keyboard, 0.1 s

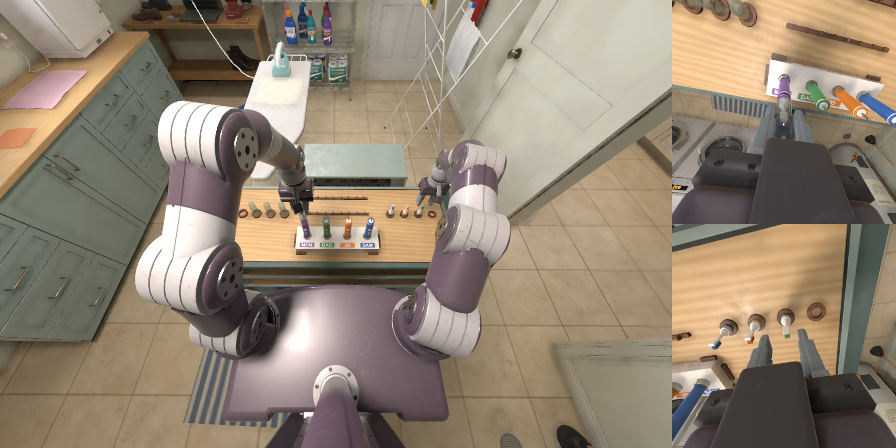R 360 746 529, -1 100 0, 100 1 0, 39. L -115 616 407, 0 100 -1, 100 0 1, 25. Base. Head 0 60. Camera 858, 0 87 49, 100 0 0

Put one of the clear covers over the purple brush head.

L> f5 x6
